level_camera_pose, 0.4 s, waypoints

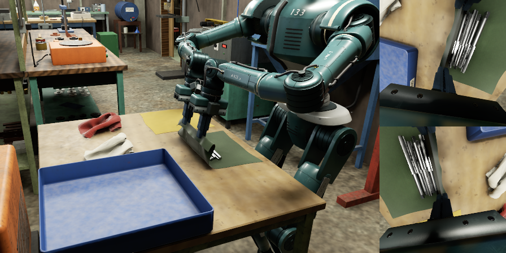R -5 426 1121, -18 98 -8, -90 -20 -40, 2. L 43 424 999, -20 98 -9, 90 22 38, 2. Base. Camera 518, 1 37 93, 100 -2 0
R499606530482598492410480460002 L511606500480598491590522538002 B500500500

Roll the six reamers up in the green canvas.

R500606531477597491411475461000 L513606500476596489589526537000
